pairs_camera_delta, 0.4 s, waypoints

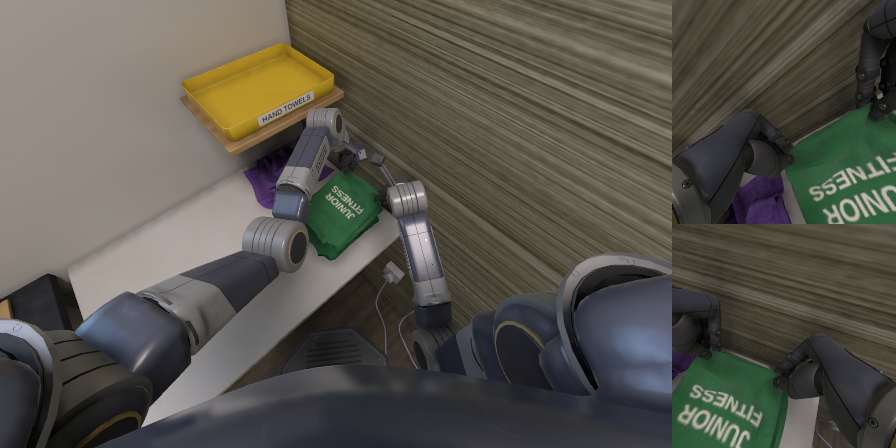R 133 -85 721, -40 18 90, 72 -54 43, 0, tips 16 37 125, 21 52 126, 7 53 126, -12 47 122, -28 49 109. L 41 -174 772, -11 53 84, -69 57 -45, 0, tips 14 -36 125, 21 -51 126, 1 -51 125, -13 -47 121, -28 -49 109. Base. Head -6 60. Camera 1510, 0 -50 -87

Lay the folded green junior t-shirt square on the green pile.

R: position x=+2 y=+2 z=+12 rotation rx=+1.3 ry=+1.2 rz=-0.3 thumb thumb_x=+6 thumb_y=+48 thumb_z=-30 index index_x=-3 index_y=-28 index_z=-14 middle middle_x=-2 middle_y=-15 middle_z=-8 ring ring_x=+0 ring_y=+0 ring_z=+0 little little_x=+0 little_y=+0 little_z=+0 | L: position x=+2 y=+3 z=+14 rotation rx=+1.7 ry=+1.1 rz=-0.6 grip=-1 thumb thumb_x=+7 thumb_y=-46 thumb_z=-28 index index_x=-3 index_y=+28 index_z=-15 middle middle_x=+4 middle_y=+12 middle_z=-7 ring ring_x=+0 ring_y=-1 ring_z=+0 little little_x=+0 little_y=+0 little_z=+0 | base forward=+0 left=+0 turn_left=+0.0
